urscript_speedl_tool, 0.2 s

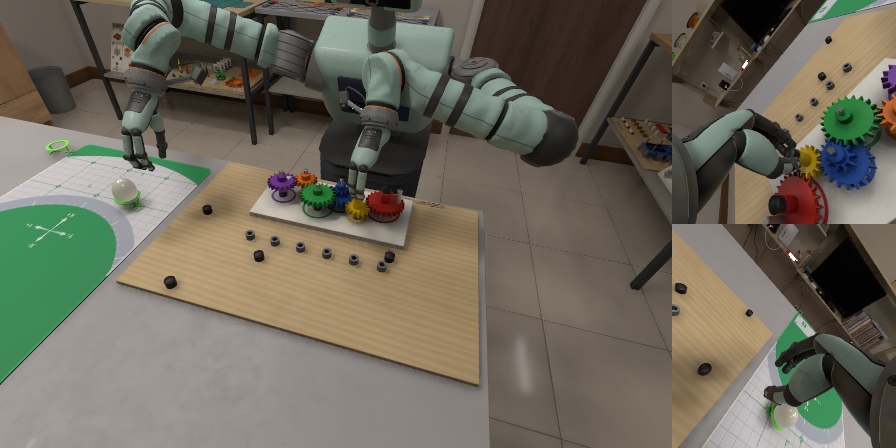R -319 356 556, 0 100 0, -29 0 -96, 28, tips 13 19 105, 20 60 105, 5 60 105. L 55 393 526, 0 100 0, 29 0 96, 11, tips 13 -26 104, 20 -49 106, 5 -50 105. Base. Camera 482, 2 67 74, 100 -3 0

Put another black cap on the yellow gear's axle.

speedl(in_tool([0.000, 0.000, 0.000, 0.00, 0.00, 0.00]), a=5) # right
rq_move(164) # right
set_thumb([0.000, 0.000, 0.000]) # right
set_index([0.000, 0.000, 0.000]) # right
set_middle([0.000, 0.000, 0.000]) # right
speedl(in_tool([0.004, 0.000, 0.011, 0.02, 0.00, 0.00]), a=5) # left
rq_move(255) # left
set_thumb([0.000, 0.000, 0.000]) # left
set_index([0.000, 0.000, 0.000]) # left
set_middle([0.000, 0.000, 0.000]) # left
set_base([0.000, 0.000, 0.00])
